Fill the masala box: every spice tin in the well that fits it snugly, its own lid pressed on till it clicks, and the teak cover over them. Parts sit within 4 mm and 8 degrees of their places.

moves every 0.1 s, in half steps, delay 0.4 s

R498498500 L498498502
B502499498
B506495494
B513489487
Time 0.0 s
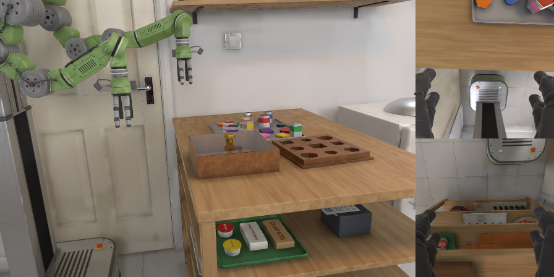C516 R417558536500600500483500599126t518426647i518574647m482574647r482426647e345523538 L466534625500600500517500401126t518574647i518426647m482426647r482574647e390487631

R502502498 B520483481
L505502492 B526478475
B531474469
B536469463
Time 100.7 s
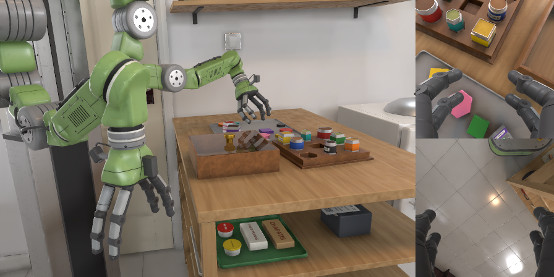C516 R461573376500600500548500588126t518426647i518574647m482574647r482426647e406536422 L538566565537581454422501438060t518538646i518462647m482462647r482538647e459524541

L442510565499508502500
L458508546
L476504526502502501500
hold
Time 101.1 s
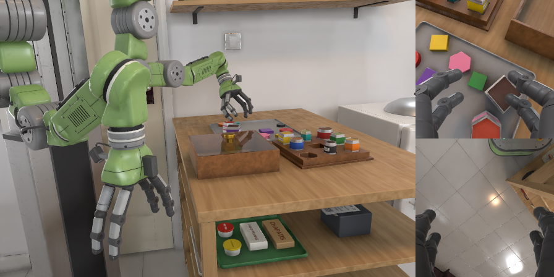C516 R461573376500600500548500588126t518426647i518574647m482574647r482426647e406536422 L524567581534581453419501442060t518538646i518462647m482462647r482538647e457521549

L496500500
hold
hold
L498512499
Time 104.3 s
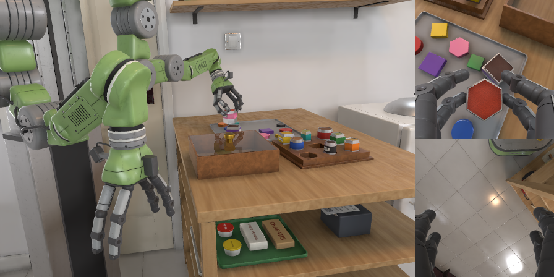C516 R461573376499600500548501588126t518426647i518574647m482574647r482426647e406536422 L516564590532582452417500445041t518529646i518471647m482468647r482532647e456516554

L556492403498496499500m500507498
L556496403498494499500
L556498403498494499500r500493498
L555498405498496499500m500507498
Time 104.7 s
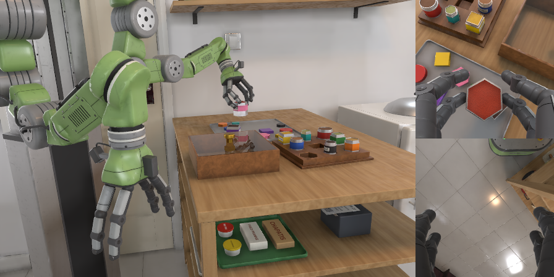C516 R461573376500600500548501588126t518426647i518574647m482574647r482426647e406536422 L527553572533582454419500442043t518530647i518471647m482468647r482531647e456516545

L555498405499496497500
L555500405501494498500
L555500405500494500500m500508499
L558498404498494499500
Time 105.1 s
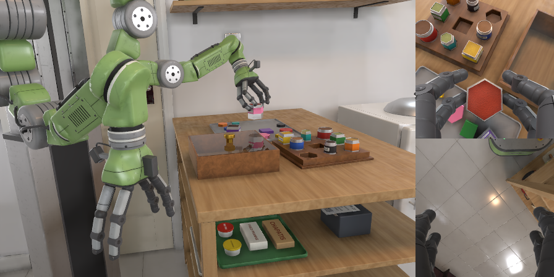C516 R461573376500600500548501588126t518426647i518574647m482574647r482426647e406536423 L538552553534582454421500439045t518531646i518470647m482468647r482532647e457520537

L558500404499494497500r500492499
L555506405
L555512406499496497500
L553520410498494499500
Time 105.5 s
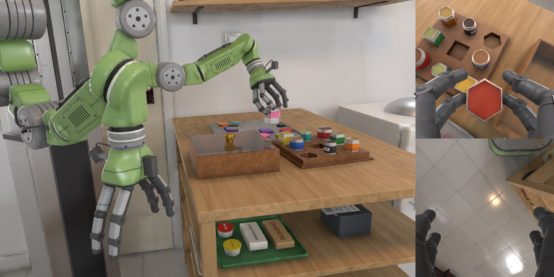C516 R461573376500600500548500588126t518426647i518574647m482574647r482426647e406536423 L551553533536582456423500437045t518531646i518469647m482468646r482531646e460522532

L549530417500494500500
L539532434501496498500m500509498
L526528455
L513516478499498497500
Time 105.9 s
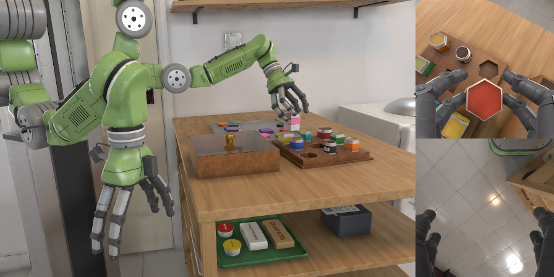C516 R461573376500600500548500588126t518426647i518574647m482574647r482426647e405536423 L565555510538582457425500434045t518531646i518469647m482468647r482531647e466523527

L504506493r500491498
hold
hold
hold
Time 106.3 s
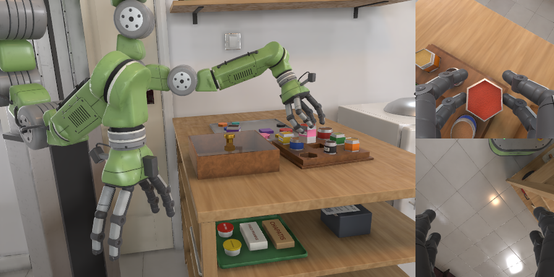C516 R461573376500600500548500588126t518426647i518574647m482574647r482426647e405536423 L573561497539582458427500432045t518531646i518469647m482469646r482532647e472524523

L501514503
L502532501
L502542501
L499542502m500510498r500490498
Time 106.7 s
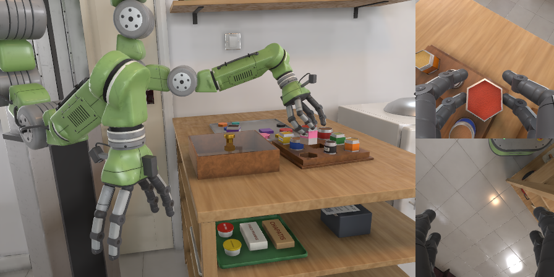C516 R461573376500600500548500588126t518426647i518574647m482574647r482426647e405535423 L573561497540582458427500431045t518531646i518469647m482469646r482531647e472525523

L497532501
L496520500
L497514501
L497512501t500503500i500497500m500507499r500493499
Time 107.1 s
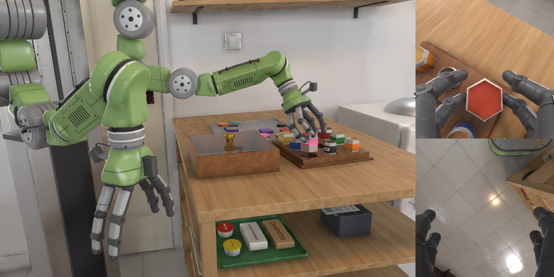C516 R461573376500600500548500588126t518426647i518574647m482574647r482426647e405536423 L574569497539582458427500432045t518531646i518469647m482469646r482531647e472527523

L497510501t500509501i500491500m500500499r500500499
Lt500509500i500491500m500497500r500502500
L500504500m500495500r500504500
Lm500495501r500504500
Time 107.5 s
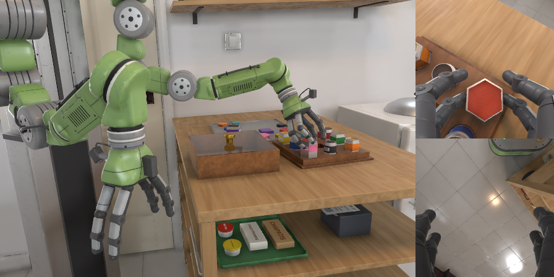C516 R461573376500600500548500588126t518426647i518574647m482574647r482426647e405535423 L574573497540581458427500431045t518531646i518469647m482469646r482531646e472529523

Lm500494501r500505500
Li500499500m500495500r500505500
hold
L497494501
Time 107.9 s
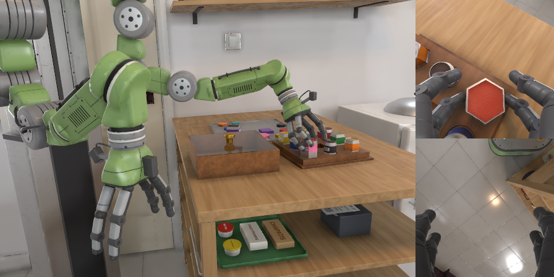C516 R461573376500600500548500588126t518426647i518574647m482574647r482426647e405536423 L574575497540582458427500431063t518540647i518461647m482466646r482535646e472529523

L497480501
L497464501t500497500i500503500m500503500r500497500
L497456501t500491500i500509500m500509500r500491500
L498462499t500488500i500512500m500512500r500488500
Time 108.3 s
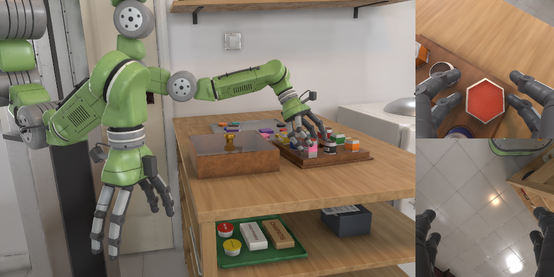C516 R461573376500600500548500588126t518426647i518574647m482574647r482426647e405535423 L574574497540582458427500431064t518540646i518460647m482460647r482539646e472529523

L498476499t500488500i500512500m500512500r500488500
Lt500488500i500513500m500512500r500488500
Lt500496499i500507498m500506499r500494499
Lt500484495i500524491m500524492r500477492
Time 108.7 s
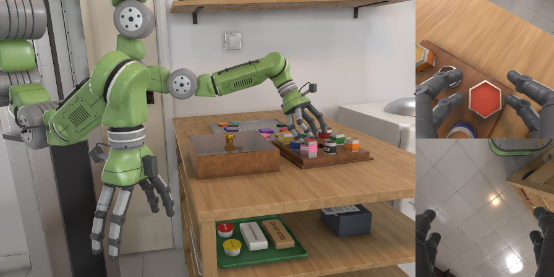C516 R461573376500600500548500588126t518426647i518574647m482574647r482426647e405535423 L574568497540582458427500431058t518537646i518463647m482463647r482537646e472527523

Lt500497500i500503500m500503500r500497500
Lt500491498i500512497m500512497r500488497
Lt500505503i500492504m500492504r500508504
hold
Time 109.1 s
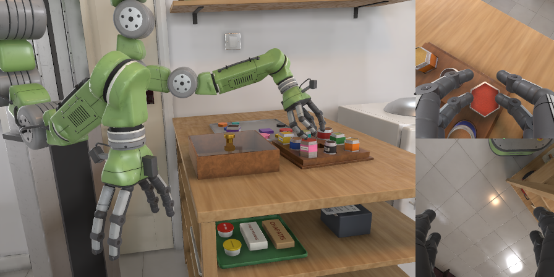C516 R461573376500600500548500588126t518426647i518574647m482574647r482426647e405536423 L574566497540582458427500431030t518523646i518477647m482476646r482523646e472526523

Lt500505502
Lr500503501
L497500501m500499500
Li500499500
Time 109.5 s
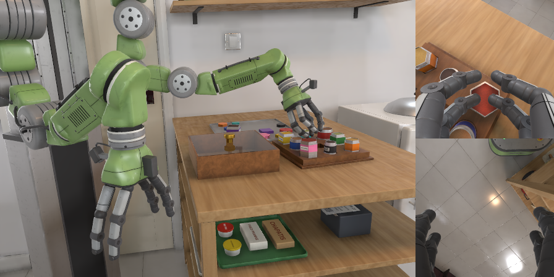C516 R461573376500600500548500588126t518426647i518574647m482574647r482426647e405535423 L574566497540582458427500431015t518517646i518486645m482485645r482515645e472526523

L497510501
L496520500
L496528500
L496536500
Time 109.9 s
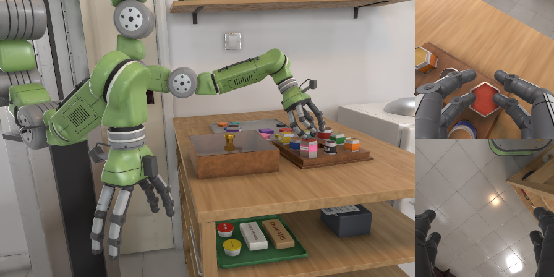C516 R461573376500600500548500588126t518426647i518574647m482574647r482426647e405535423 L573566497540582458427500431023t518520647i518481647m482480647r482520647e472526523

L496540500
L495540502
L495536502
hold
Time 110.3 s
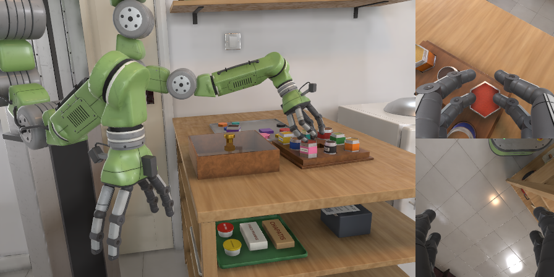C516 R461573376500600500548500588126t518426647i518574647m482574647r482426647e405535423 L573569497540581458427501431024t518520647i518480647m482480646r482520646e472527523

hold
Lm500501501r500501502
L495534502
L495520502
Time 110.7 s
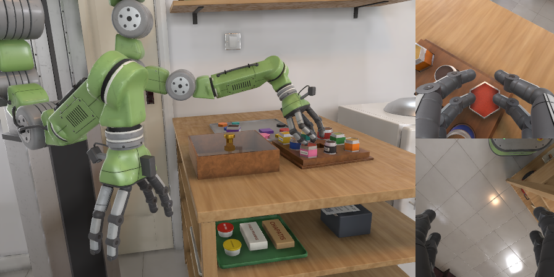C516 R461573376500600500548500588126t518426647i518574647m482574647r482426647e406535422 L573571497541581458427501431024t518520647i518480647m482479646r482520645e472528523

L496502500t500502500i500498500m500499501r500504502
L497490501t500508500i500492500m500492501r500511502
L496480503t500513500i500487500m500485501r500519501
L491476518500496500500t500515500i500485500m500483500r500520500
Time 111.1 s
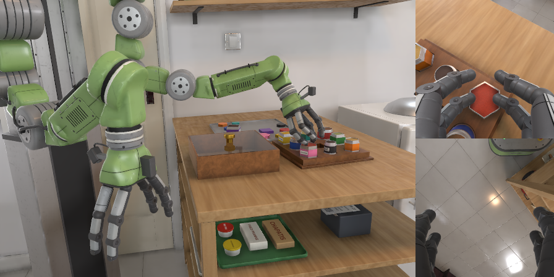C516 R461573376500600500548500588126t518426647i518574647m482574647r482426647e406536422 L573571497541581458427501431024t518520647i518480647m482479646r482519646e472528523

L484482537500492500500i500489500m500489499r500511499
L476488562500488500500m500495499r500503499
L473494583500484500500
L471498597500480500500
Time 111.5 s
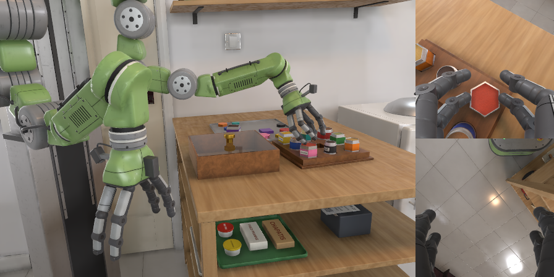C516 R462573376499600500548500588126t518426647i518574647m482574647r482426647e406536423 L574569497540582458427500431038t518527647i518474647m482473647r482528648e472527523

L468500598500478500500
L460500596500480500500
L454500593500480500500
L447498590502480501500
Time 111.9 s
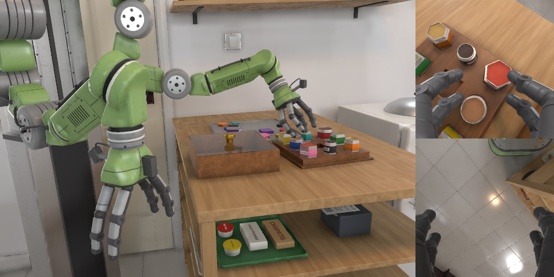C516 R461573376500600500548500588126t518426647i518574647m482574647r482426647e405535423 L569566512544582462435500424058t518537647i518463647m482462647r482538647e467527526

Re501498498 L440500586502480501500e461520503
Re500496500 L434498581500482500500e458524500
L429500577500482500500
L425498572502484501500
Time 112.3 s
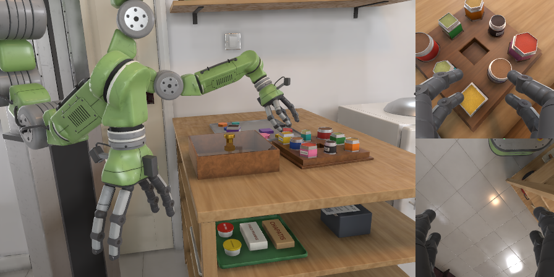C516 R461573376500600500548500588126t518426647i518574647m482574647r482426647e405535423 L560567533549581469447500415059t518537647i518463647m482462647r482538647e458528529

L420502568502484501500
L418500567500484500500
L418500567499484502500
L423504567501486503500
